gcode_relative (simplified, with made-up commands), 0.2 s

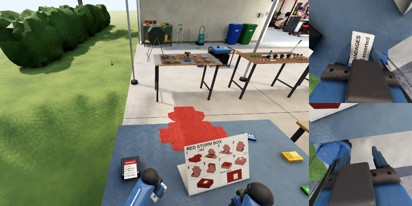R 298 -429 930, 11 -11 -99, -1 -99 11, 68. L 447 -69 863, 14 -17 -98, -78 -62 0, 57. Base. Head -8 36. Camera 118 -12 1698, 80 -11 -59, -13 -99 0

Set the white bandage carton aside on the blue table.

T2 G91 G1 X-18.4 Y3.2 Z45.8 A-0.4 B-0.5 C0.0 S51.8
